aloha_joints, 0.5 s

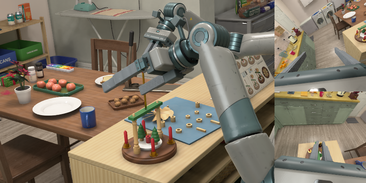R joints 74 21 -47 93 -103 81 -5, 712 19 354, 29 64 -71, 91 -41 1, 14. L joints -9 74 65 129 -98 91 0, 460 554 491, 86 1 -52, -21 -91 -36, 128. Torso joints 745. Base. Camera -105 1473 876, 47 -81 -35, -88 -47 -9
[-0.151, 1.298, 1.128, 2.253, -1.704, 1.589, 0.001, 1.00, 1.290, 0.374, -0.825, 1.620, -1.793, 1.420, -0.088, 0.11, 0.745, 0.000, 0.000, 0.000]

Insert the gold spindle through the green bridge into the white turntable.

[-0.151, 1.299, 1.128, 2.253, -1.704, 1.589, 0.001, 1.00, 1.186, 0.393, -0.858, 1.641, -1.844, 1.346, -0.126, 0.00, 0.745, 0.000, 0.000, 0.001]
